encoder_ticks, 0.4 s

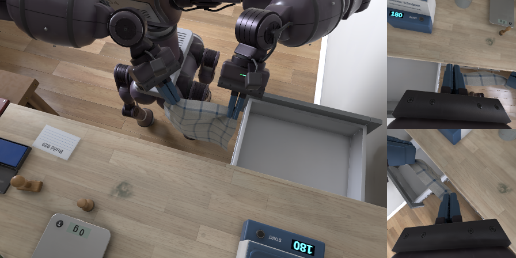R joints 142 26 -86 103 -102 50 64, 530 266 1117, 36 57 -74, 84 -54 -1, 2. L joints -30 91 75 134 83 -68 -138, 528 412 1123, 67 -3 -74, -3 -100 1, 2. Torso joints 139. Camera 813 417 1625, -40 -14 -91, -29 96 -2
3664,2343,1066,3216,882,2614,2773,2,1702,3083,2899,3575,2990,1278,481,2,139

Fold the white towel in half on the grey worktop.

3619,2337,1039,3216,826,2594,2784,0,1687,3102,2830,3583,2918,1336,519,0,139
